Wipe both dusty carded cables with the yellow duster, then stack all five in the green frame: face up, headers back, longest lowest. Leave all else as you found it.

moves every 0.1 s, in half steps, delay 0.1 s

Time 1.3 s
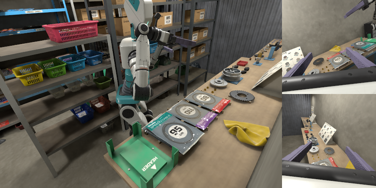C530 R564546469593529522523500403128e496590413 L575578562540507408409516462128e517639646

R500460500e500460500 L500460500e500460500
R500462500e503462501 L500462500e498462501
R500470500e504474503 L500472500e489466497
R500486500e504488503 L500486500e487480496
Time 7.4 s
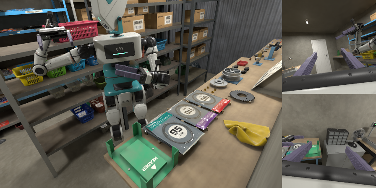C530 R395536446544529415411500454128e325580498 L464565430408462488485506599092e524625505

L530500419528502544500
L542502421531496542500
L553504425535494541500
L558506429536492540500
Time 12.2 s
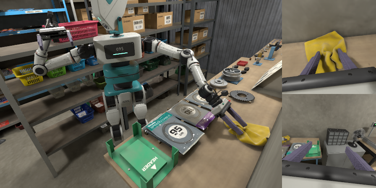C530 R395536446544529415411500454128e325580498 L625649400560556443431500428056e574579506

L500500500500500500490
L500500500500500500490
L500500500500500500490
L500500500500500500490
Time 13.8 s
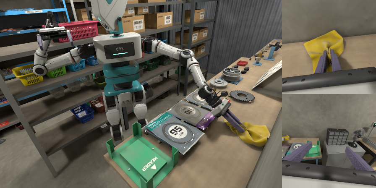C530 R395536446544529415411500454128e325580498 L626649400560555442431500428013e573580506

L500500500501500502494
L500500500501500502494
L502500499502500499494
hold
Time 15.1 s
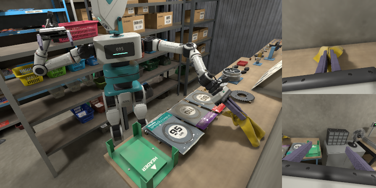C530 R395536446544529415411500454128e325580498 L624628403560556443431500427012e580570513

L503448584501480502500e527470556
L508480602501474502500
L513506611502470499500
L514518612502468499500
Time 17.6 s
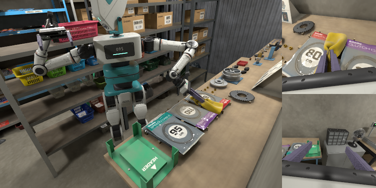C530 R395536446544529415411500454128e325580498 L594643467576561475470498404011e589572534

L449516592507498510500
L502516569
L556516538506498503500
L582514489504498498500
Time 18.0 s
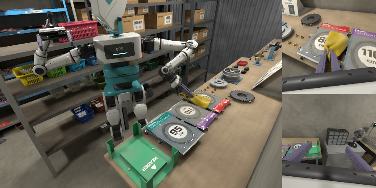C530 R394536446544529415411500454128e325580498 L585643483573564476471498404011e590572543

L586514444503500496500
L583514421503500496500e497494468
L580514415500500496500
L580514415500500496500
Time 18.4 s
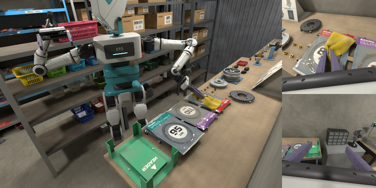C530 R394536446544529415411500454128e325580498 L602643474576561477472500404011e591570545

L579514423500502496500
L582514450499502498500
L578514486500502500500
L541516535
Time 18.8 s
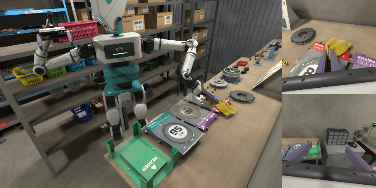C530 R394536446544529415411500454128e325580498 L618643459578558476471500404011e589571538

L495516573503500505500
L456516593505498509500
L435516595507498510500
L424516592507498510500
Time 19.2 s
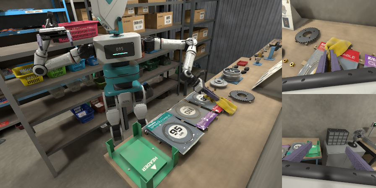C530 R395536446544529415411500454128e325580498 L619643470577558475470498405011e591570549

L421516591507498510500
L422516593507498510500
L433516592507498510500
L485516584
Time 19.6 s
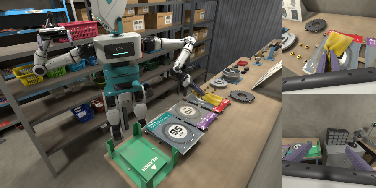C530 R395536446544529415411500454128e325580498 L603643488575562476471498404011e591569560

L540516567505500506500
L570514513504498503500
L581514456504498498500
L581514422503500496500
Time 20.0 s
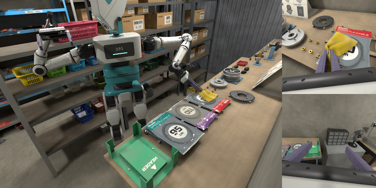C530 R394536446544529415411500454128e325580498 L606643499574563477471499404011e589566573

L580514415500500496500
L578514416498500496500e510508434
L575514415498500496500e506504429
L561514414501502497500
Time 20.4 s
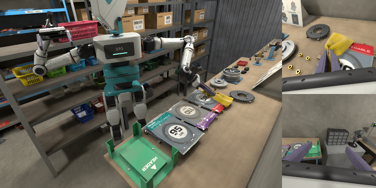C530 R394536446544529415411500454128e325580498 L623643482577559477472499404011e591568561

L536514413501502497500
L486516417
L444516423
L434516438
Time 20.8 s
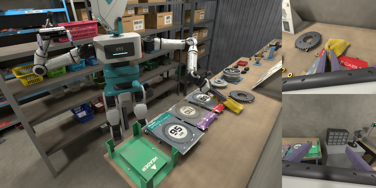C530 R395536446544529415411500454128e325580498 L630643464579556476472500404011e591570544

L447516455
L469516476
L486516491
hold
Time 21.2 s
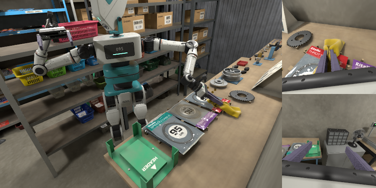C530 R395536446544529415411500454128e325580498 L620643454580556476472500404011e588572533

hold
L470500477
L447486455503502505500
L445482450502514504500
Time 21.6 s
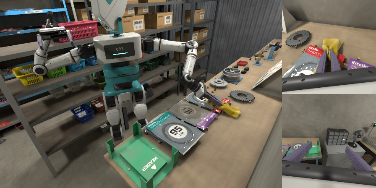C530 R395536446544529415411500454128e325580498 L616642450578557476471500404011e588572531

L456484460500526500500e500484496
L468492469499534498500e507486519
L474500473500536500500
L468514469500534500500
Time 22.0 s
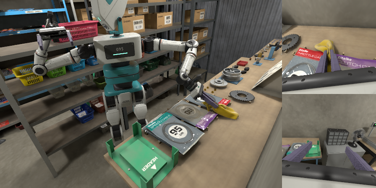C530 R395536446544529415411500454128e325580498 L608639442573557462453500412011e587570529

L459524465498528501500
L452524478501516502500
L447520498
L433512532503502505500
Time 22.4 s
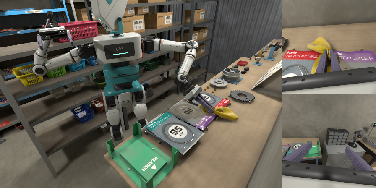C530 R395536446544529415411500454128e325580498 L599643437566557451440500420011e587571529

L424512567504500507500
L420512585506500508500
L420512589509500509500e503502514
L420512589509500509500e503502510
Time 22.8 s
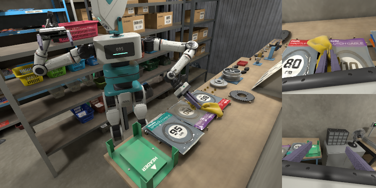C530 R395536446544529415411500454128e325580498 L583643450564560451439500421011e588572531

L419512583507500510500e500506500
L417512557506500508500
L423512520
L460512471
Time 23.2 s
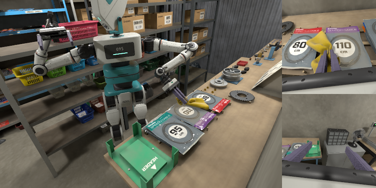C530 R395536446544529415411500454128e325580498 L566643463561563453439500421011e587574530

L506512434501500502500
L547512417498500501500
L570512414497502499500
L582512414496502497500
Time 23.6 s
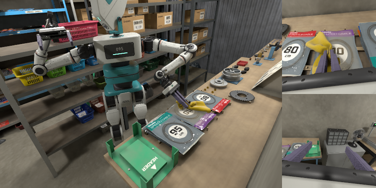C530 R395536446544529415411500454128e325580498 L569643449563562453440500420011e584575521

L584512415496502497500e501488497
L583512416496502497500
L573512419496502497500
L519512429
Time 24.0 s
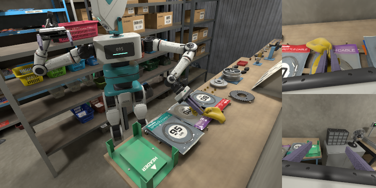C530 R395536446544529415411500454128e325580498 L586643431565558451440500420011e583573519

L462512448
L428512499502502504500
L419512556504500507500
L420512585507500510500
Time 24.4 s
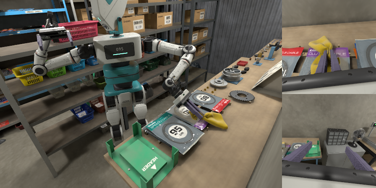C530 R395536446544529415411500454128e325580498 L578643425565557450439500420011e578574511

L423514590509500509500e503502505
L422514588509500509500e496504497
L420514585509498509500e493510490
L418514563508498507500
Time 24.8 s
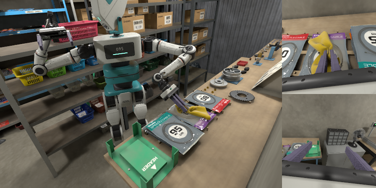C530 R395536446544529415411500454128e325580498 L561643443562562452439499421011e579575513

L422512532505500506500
L452512482
L494512440503500501500
L536512418500500500500
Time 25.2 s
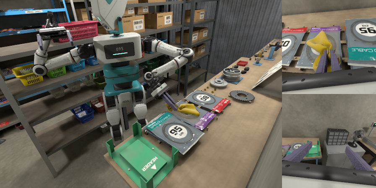C530 R395536446544529415411500454128e325580498 L548643445562564454440500420011e573578505

L566512414497502499500
L581512417495502498500
L585512417496502497500e508490507
L584512415496502497500e498494496
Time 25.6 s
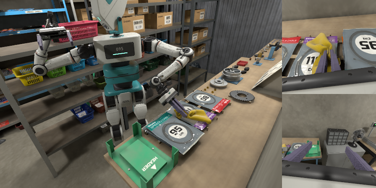C530 R395536446544529415411500454128e325580498 L561643427564560452440500420011e572577504

L585512424496502497500e499498498
L586512471496502497500
L587512520
L578512545
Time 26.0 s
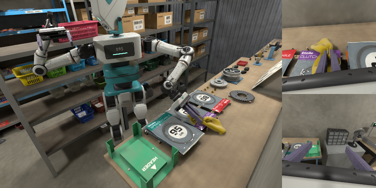C530 R394536446544529415411500454128e325580498 L579643416566557450439500420011e573575504

L558512546
L532512531
L514512513
hold
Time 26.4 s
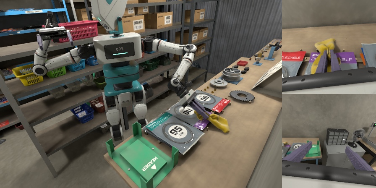C530 R395536446544529415411500454128e325580498 L588643423565556449439499421011e581574515

L505512506
L507506505
L510476502
L515438494
L525410483
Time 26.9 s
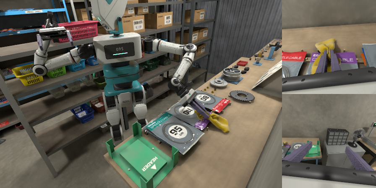C530 R395536446544529415411500454128e325580498 L589641423565557450439500420011e581573516

Re500502500 L538408473e507456510
L560430460499502498500
L580456449498506496500
L590478444498506496500
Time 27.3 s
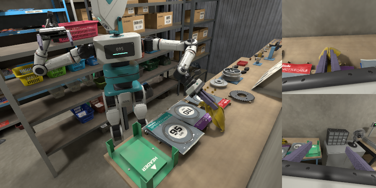C530 R395536446544529415411500454128e325580498 L597623418565557450439500420011e583565517

L594492442496506497500
L592506443496506497500
L585518447496506497500
L565538459
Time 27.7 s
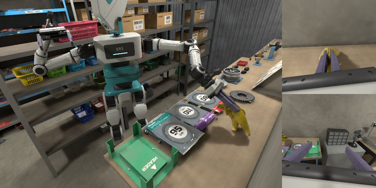C530 R395536446544529415411500454128e325580498 L618621405564556447437500423011e580566514

L542556472499504498500
L521570484
L509576491
L504572495
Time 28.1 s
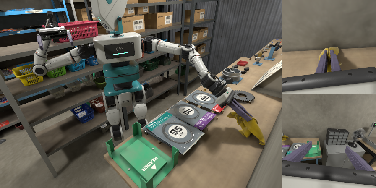C530 R395536446544529415411500454128e325580498 L628631399564555446435500424011e575572507

L501560497
L499534498
L500512500
hold
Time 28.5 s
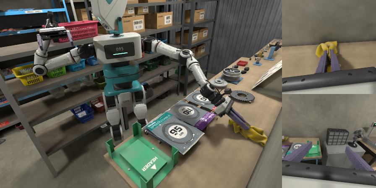C530 R395536446544529415411500454128e325580498 L629644398564554446435500424011e571579503

hold
L496466505e517472511
L491428509
L490406519
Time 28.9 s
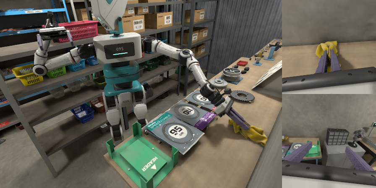C530 R395536446544529415411500454128e325580498 L629641398564554445435500424011e572577504

L488406529500498500500
L489418553501494502500
L491438577501490502500
L495468598501486502500
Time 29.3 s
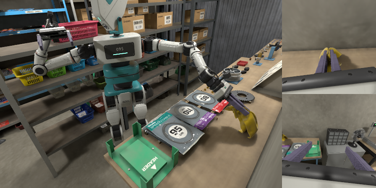C530 R395536446544529415411500454128e325580498 L626622405565555447437500423011e581567514

L497494606502484504500
L498508609504482503500e524494567
L499516611504480503500e519492567
L499518611502480504500
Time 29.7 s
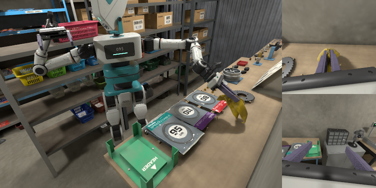C530 R395536446544529415411500454128e325580498 L624618428569556455445499416011e588564531

L499516611502480504500
L500516613504480503500
L499516611503480501500
L499518611501480502500
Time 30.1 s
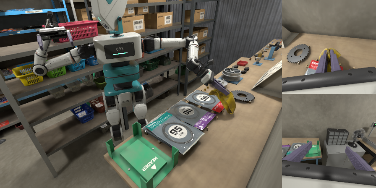C530 R395536446544529415411500454128e325580498 L624622452573558465457499410011e591564546

L498522609502482504500
L494540600504486503500
L491558586504488503500
L489568565502492504500
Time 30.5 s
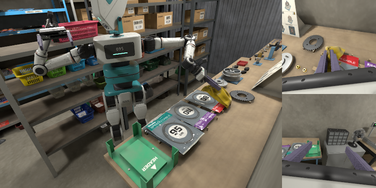C530 R395536446544529415411500454128e325580498 L622627474576560474468500405011e591566561

L487568545
L489558531501498502500
L491544523
L496524513
